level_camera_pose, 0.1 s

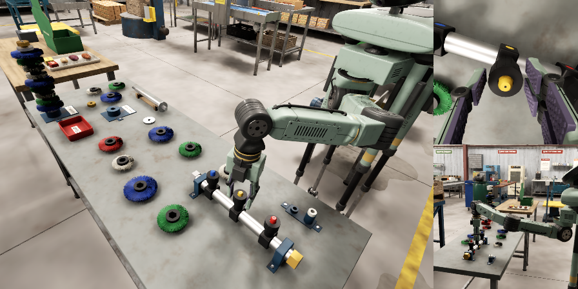R 88 502 423, 0 100 0, 88 0 -47, 47. Base. Camera 617, 3 61 79, 100 -5 0
R522625356500600500588500453047 B500500500

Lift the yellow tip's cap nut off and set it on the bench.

R522625356500600500556500417047
